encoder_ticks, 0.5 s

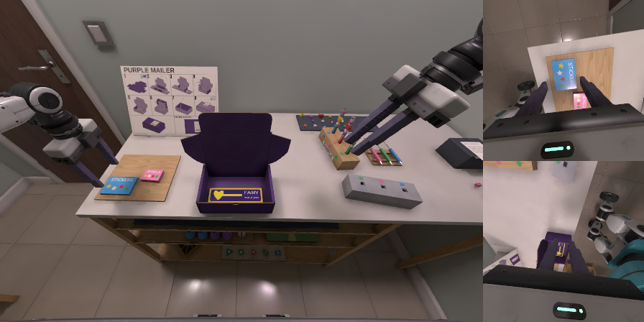R joints 84 63 -65 95 110 -96 -55, 460 -275 1040, 0 43 -90, -100 0 0, 29. L joints 80 62 -84 78 86 -86 -75, 502 448 877, 0 0 -100, 100 -1 0, 84. Torso joints 359. Base. Head 0 48. Camera 149 0 1326, 67 0 -74, 0 -100 0
2999,2769,1309,3123,3302,960,1422,29,2957,2758,1093,2933,3026,1065,1189,84,359,0,0,2048,2049,2595

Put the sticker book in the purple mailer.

3000,2769,1309,3123,3301,960,1422,29,2918,2742,1088,2912,3013,1109,1180,84,359,0,0,2048,2047,2594
